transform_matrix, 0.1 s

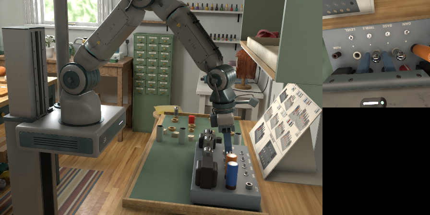R 596 -131 95, 18 0 -98, 2 -100 0, 30. Base. Camera 545 -1118 496, -16 95 -28, 98 17 4
matrix: 0.984 0.024 0.178 0.596 0.024 -1.000 0.004 -0.131 0.178 0.000 -0.984 0.095; gripper: 0.030
base: 0.000 0.000 0.000

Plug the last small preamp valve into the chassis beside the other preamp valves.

matrix: 0.984 0.024 0.178 0.595 0.024 -1.000 0.004 -0.130 0.178 0.000 -0.984 0.118
